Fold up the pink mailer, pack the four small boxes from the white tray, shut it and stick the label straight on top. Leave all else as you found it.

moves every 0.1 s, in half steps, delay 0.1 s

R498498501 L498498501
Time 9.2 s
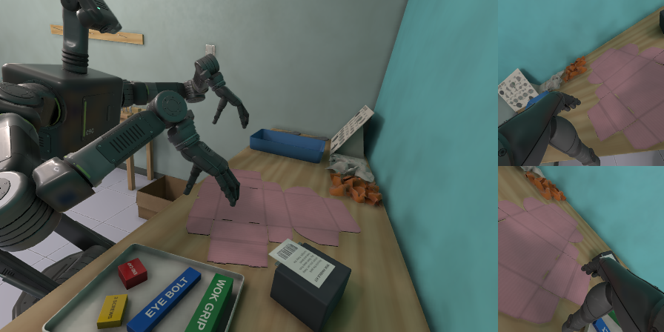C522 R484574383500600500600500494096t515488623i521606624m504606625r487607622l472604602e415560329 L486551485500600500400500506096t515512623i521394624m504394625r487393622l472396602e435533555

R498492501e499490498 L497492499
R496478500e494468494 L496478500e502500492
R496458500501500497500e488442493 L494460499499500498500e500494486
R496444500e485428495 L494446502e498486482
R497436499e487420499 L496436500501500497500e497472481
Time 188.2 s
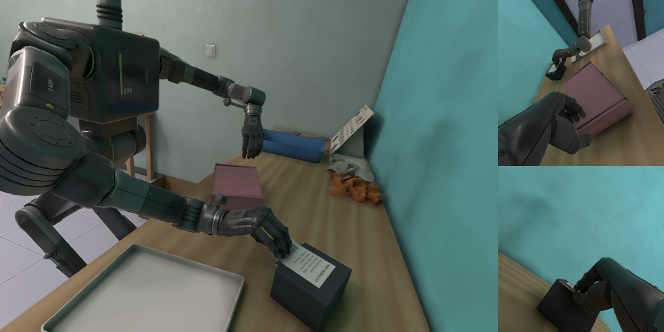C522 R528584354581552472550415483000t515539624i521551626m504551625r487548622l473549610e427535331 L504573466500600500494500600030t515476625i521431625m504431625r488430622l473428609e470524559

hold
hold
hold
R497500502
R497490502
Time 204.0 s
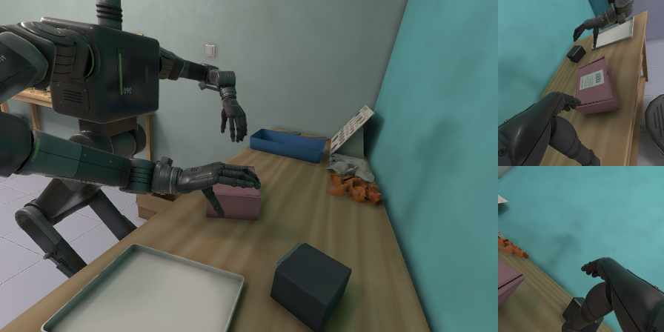C522 R501570376579562505561421504096t515488623i521605624m503606625r487607622l472603603e406522318 L486562483500600500451500587096t515513623i521394624m503394626r487394622l472396603e448513578

hold
hold
hold
hold
hold
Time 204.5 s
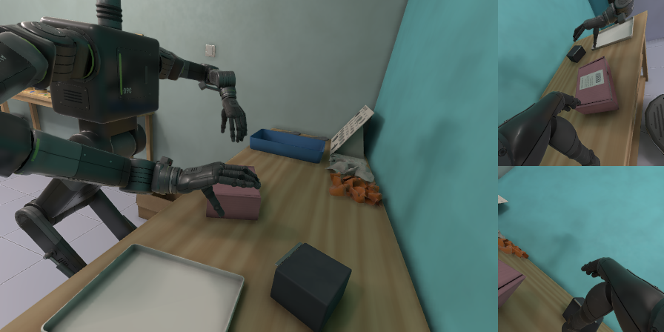C522 R501570376579562505561421504096t515488623i521605624m503606625r487607622l472603603e406522318 L486562483500600500452500587096t515513623i521394624m503394626r487394622l472396603e448513578

done
